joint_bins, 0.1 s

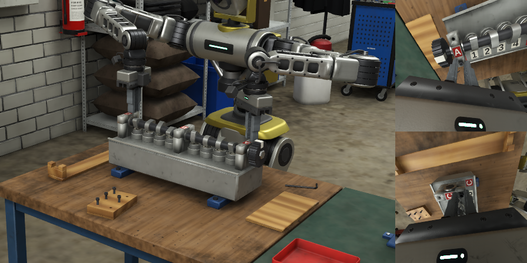R joints 112 31 -107 110 -74 79 -25, 393 -91 180, 0 0 -100, -98 -17 0, 15. L joints 104 79 -96 125 97 -95 24, 338 316 182, 0 0 -100, -39 -92 0, 15. Torso joints 395. Base. Camera 1694 1295 738, -72 -62 -31, -66 75 4

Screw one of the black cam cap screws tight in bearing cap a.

124 129 132 128 125 131 85 36 127 127 130 127 128 127 172 35 128 128 128 128
